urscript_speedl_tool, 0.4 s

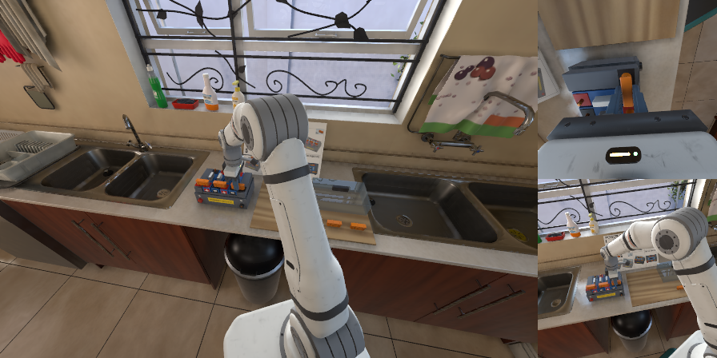R -135 549 591, 0 100 1, -17 1 -99, 17. Base. Camera 673, 0 66 75, 100 0 0

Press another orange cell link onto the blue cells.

speedl(in_tool([0.000, 0.000, -0.014, -0.01, -0.01, 0.00]), a=5)
rq_move(190)
set_base([0.000, 0.000, 0.000])
